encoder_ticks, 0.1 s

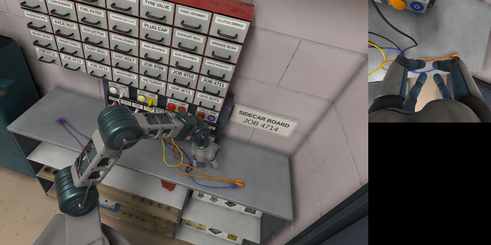R joints -39 82 26 93 3 38 82, 557 -261 829, 26 -30 -92, -62 -78 8, 34, tips 0 -26 157, 22 0 157, 0 26 157, -22 0 157. Torso joints 441. Base. Camera -83 -232 1644, 70 12 -70, 30 -94 14
1603,2986,2341,3101,2080,2485,2983,34,0,-26,157,22,0,157,0,26,157,-22,0,157,441,0,0,2048

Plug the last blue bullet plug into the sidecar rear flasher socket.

1766,2869,2449,2947,2075,2642,3072,34,0,-26,157,23,0,156,0,27,157,-23,0,157,441,0,0,2048
